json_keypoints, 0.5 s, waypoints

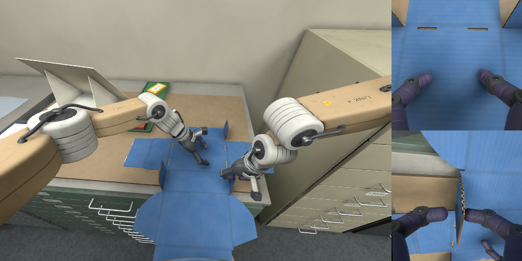R 346 -132 64, 21 14 -97, 0 99 14, 17, tips 0 -19 129, 0 15 129. L 468 -43 30, 1 -58 -82, -100 -1 0, 62, tips 0 38 146, 0 -40 146. Base. Head 0 46. Camera 97 -1 556, 69 0 -72, 0 -100 0
{"right": {"points": [321.0, -149.0, 180.5, 345.7, -150.7, 61.6, 345.9, -114.0, 66.9], "thumb": [0.0, -18.9, 129.0], "index": [0.0, 14.8, 128.8]}, "left": {"points": [467.4, 26.8, 127.7, 427.4, -43.2, 29.8, 509.3, -42.2, 29.9], "thumb": [0.0, 38.4, 145.7], "index": [0.0, -40.2, 145.9]}, "base": [0.0, 0.0, 0.000], "head": [-0.001, 0.800]}

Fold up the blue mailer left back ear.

{"right": {"points": [321.2, -148.7, 180.4, 345.9, -146.6, 62.1, 346.0, -117.5, 66.3], "thumb": [0.0, -13.4, 129.8], "index": [0.0, 12.2, 129.9]}, "left": {"points": [465.5, 27.3, 121.6, 421.2, -41.8, 23.2, 511.3, -40.7, 23.0], "thumb": [0.0, 43.1, 146.5], "index": [0.0, -43.4, 146.6]}, "base": [0.1, 0.1, 0.000], "head": [-0.004, 0.798]}
